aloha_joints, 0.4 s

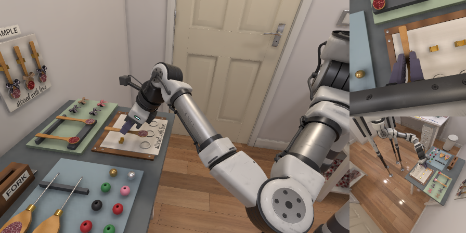R joints -84 65 78 117 133 88 -45, 737 247 68, 51 21 -84, 38 -92 0, 10. Torso joints 599. Base. Camera 387 598 452, 38 -73 -57, -86 -50 7
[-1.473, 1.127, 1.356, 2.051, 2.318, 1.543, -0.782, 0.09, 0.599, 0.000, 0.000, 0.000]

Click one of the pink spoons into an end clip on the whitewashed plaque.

[-1.489, 1.114, 1.375, 2.068, 2.328, 1.542, -0.786, 0.00, 0.599, 0.000, 0.000, 0.000]
